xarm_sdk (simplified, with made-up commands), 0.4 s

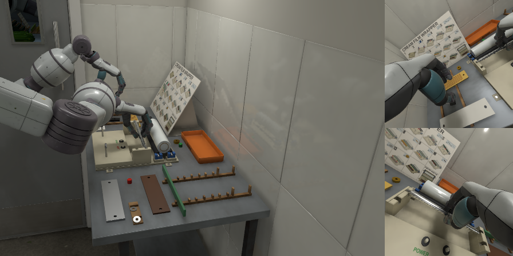R 717 194 876, 21 1 -98, 98 0 21, 11, tips 21 42 153, 33 73 155, 8 73 154. L 623 473 970, 0 0 -100, -100 -1 0, 41, tips 21 -28 153, 33 -89 154, 9 -89 154. Base. Camera 523 -1140 1476, 28 88 -39, 96 -28 5
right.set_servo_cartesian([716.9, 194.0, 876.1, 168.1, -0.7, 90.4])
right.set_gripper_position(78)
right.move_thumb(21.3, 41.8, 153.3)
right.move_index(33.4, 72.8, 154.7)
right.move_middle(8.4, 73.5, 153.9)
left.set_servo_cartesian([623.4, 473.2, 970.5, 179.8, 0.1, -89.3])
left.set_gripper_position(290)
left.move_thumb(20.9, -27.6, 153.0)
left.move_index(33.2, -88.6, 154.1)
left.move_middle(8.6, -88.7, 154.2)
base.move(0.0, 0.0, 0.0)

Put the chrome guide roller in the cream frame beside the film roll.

right.set_servo_cartesian([716.4, 194.0, 867.8, 168.1, -0.6, 90.5])
right.set_gripper_position(0)
right.move_thumb(23.3, 55.8, 148.3)
right.move_index(32.7, 65.2, 152.6)
right.move_middle(8.1, 67.7, 151.2)
left.set_servo_cartesian([623.2, 473.2, 970.6, 179.8, 0.1, -89.3])
left.move_thumb(21.0, -27.4, 153.0)
left.move_index(33.2, -88.0, 154.1)
